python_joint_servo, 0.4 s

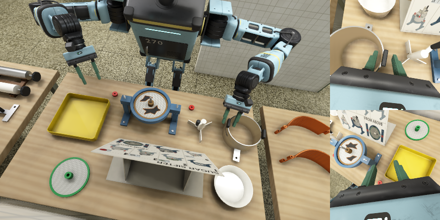R joints 116 72 -68 129 -90 71 20, 472 -244 245, 47 39 -79, 63 -78 0, 48. L joints 122 89 -104 130 -121 52 42, 475 384 98, 61 -10 -79, -16 -99 0, 40. Torso joints 398. Base. Camera 897 104 803, -52 -4 -85, -17 98 6
right.servo_j([2.023, 1.248, -1.183, 2.243, -1.562, 1.238, 0.350])
right.gripper.move(0.048)
left.servo_j([2.132, 1.550, -1.821, 2.270, -2.109, 0.911, 0.738])
left.gripper.move(0.040)
torso.move(0.398)
base.move(0.000, 0.000, 0.000)

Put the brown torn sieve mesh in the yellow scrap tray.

right.servo_j([2.030, 0.970, -1.246, 2.279, -1.729, 1.257, 0.591])
left.servo_j([2.182, 1.560, -1.745, 2.279, -1.995, 0.997, 0.682])
